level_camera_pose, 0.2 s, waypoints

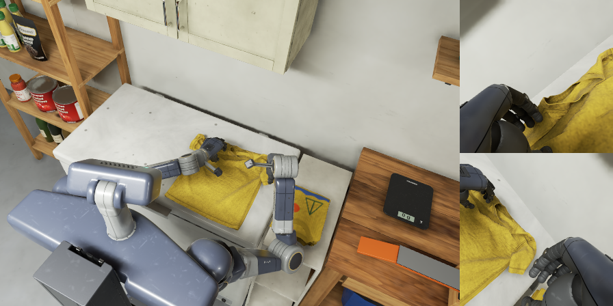R 198 1028 740, 0 100 -1, 8 1 100, 26, tips 15 26 124, 21 67 125, 4 68 125, -12 68 121, -28 70 109. L 23 1176 954, 24 89 40, -46 46 -76, 34, tips 15 -22 124, 21 -71 125, 4 -71 125, -13 -72 122, -28 -74 110. Base. Camera 1211, 4 77 63, 100 -5 0
R550757435500600499508501600026t500500500i500500500m500500500r500500500l500500500 L506794488524589540454546424034t500500500i500500500m500500500r500500500l500500500 B500500500

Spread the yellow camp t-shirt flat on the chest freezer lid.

R549757435i500501500 L507795490524588540454547425034
